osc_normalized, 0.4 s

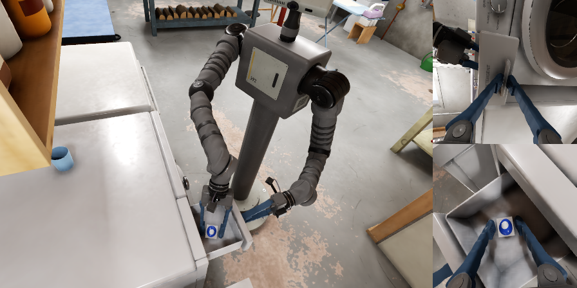R 602 284 882, 34 32 -88, 69 -73 0, 47. L 484 321 876, 92 -33 -21, -20 7 -98, 9. Camera 859 481 1660, -50 -46 -73, -75 66 10

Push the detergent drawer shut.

[-0.045, -0.042, 0.309, 0.000, 0.000, 0.000, 0.24, 0.000, 0.000, 0.000, 0.000, 0.000, 0.000, 1.00]
